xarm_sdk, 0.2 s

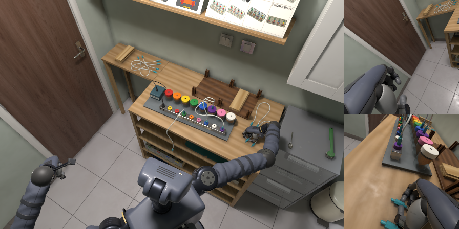R 226 -718 857, -15 22 -96, 97 24 -9, 1, tips 18 34 106, 19 56 108, 7 44 70, -10 40 62, -21 40 55. L 420 321 1229, 0 1 -100, -100 0 0, 15, tips 17 -26 106, 17 -68 108, 7 -44 74, -10 -41 66, -21 -39 60. Base. Camera -181 59 2204, 51 -27 -81, -50 -87 -3
right.set_servo_cartesian([226.3, -717.9, 857.0, -174.4, -14.4, 102.5])
right.set_gripper_position(8)
right.move_thumb(17.7, 33.7, 106.0)
right.move_index(18.8, 55.7, 107.9)
right.move_middle(6.5, 43.6, 69.8)
right.move_ring(-9.6, 40.2, 61.6)
right.move_little(-20.8, 39.7, 55.1)
left.set_servo_cartesian([420.3, 321.4, 1228.6, -179.9, 0.4, -89.9])
left.set_gripper_position(133)
left.move_thumb(16.8, -25.7, 106.1)
left.move_index(17.1, -67.9, 108.0)
left.move_middle(6.6, -43.6, 74.1)
left.move_ring(-9.7, -40.5, 66.5)
left.move_little(-21.0, -39.0, 59.7)
base.move(0.0, 0.0, 0.0)

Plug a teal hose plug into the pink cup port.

right.set_servo_cartesian([227.6, -717.3, 871.4, -174.2, -14.1, 102.4])
right.set_gripper_position(0)
right.move_thumb(17.9, 40.7, 102.8)
right.move_index(20.7, 45.6, 102.7)
right.move_middle(6.5, 43.6, 66.9)
right.move_ring(-9.6, 40.2, 58.6)
right.move_little(-20.8, 39.7, 53.2)
left.set_servo_cartesian([420.5, 321.3, 1228.5, -179.9, 0.4, -89.9])
left.move_thumb(16.6, -26.0, 106.2)
left.move_index(16.5, -67.8, 107.9)
left.move_middle(6.6, -43.6, 74.0)
left.move_ring(-9.8, -40.0, 66.2)
left.move_little(-21.1, -38.7, 59.2)
base.move(0.1, 0.0, 0.0)
